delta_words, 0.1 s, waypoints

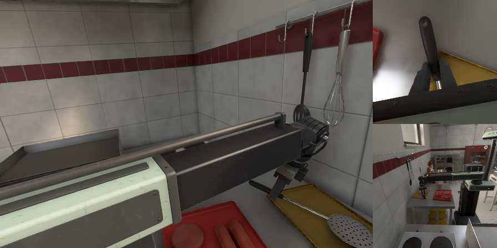R 270 433 535, -23 95 23, 71 0 70, 21. Camera 471, -3 28 96, 100 9 0

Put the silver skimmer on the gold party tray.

R right 1 down 5 cw 1 close 7
